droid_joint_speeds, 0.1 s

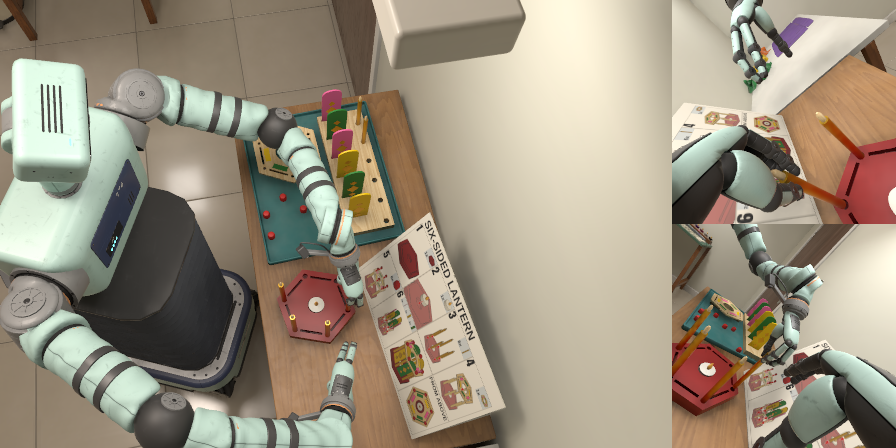R joints 100 47 -127 57 -142 -73 -87, 584 -162 200, -3 32 -95, 7 94 32, 81, tips 13 -10 103, 18 89 104, 3 90 105. L joints 63 29 -48 83 78 -75 26, 565 9 151, 1 0 -100, -64 77 -1, 6, tips 12 -30 105, 21 -48 106, 5 -49 105. Torso joints 269. Base. Camera 601 -368 1439, -7 38 -92, 97 23 2

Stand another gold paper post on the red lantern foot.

[0.00, 0.00, 0.00, 0.00, 0.00, 0.00, 0.00, 0.00, 0.000, 0.000, 0.000, 0.000, 0.000, 0.000, 0.000, 0.000, 0.000, -0.01, -0.04, -0.01, -0.08, -0.03, 0.05, -0.07, 1.00, 0.000, 0.000, 0.000, 0.000, 0.000, 0.000, 0.000, 0.000, 0.000, 0.000, 0.000, 0.000, 0.00]
